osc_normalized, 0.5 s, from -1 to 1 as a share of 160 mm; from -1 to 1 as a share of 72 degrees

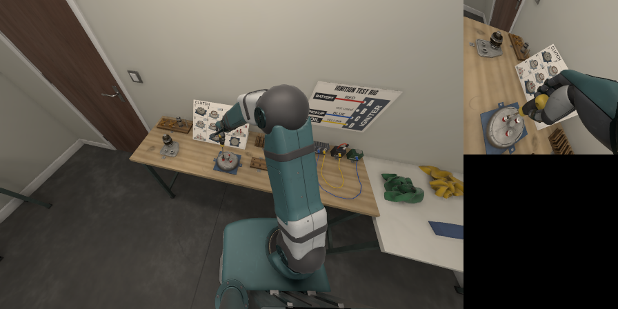R 600 242 282, 0 0 -100, 92 39 0, 26, tips 15 24 124, 24 65 125, 6 65 125. Base. Head 1 54. Camera 13 174 925, 59 1 -81, 2 -100 0

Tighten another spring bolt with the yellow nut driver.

[0.000, 0.001, -0.003, -0.007, 0.000, 0.007, -0.30, -0.014, -0.201, 0.020, 0.008, 0.171, 0.012, 0.002, 0.177, 0.015, 0.000, 0.000, 0.000, 0.000, 0.000]
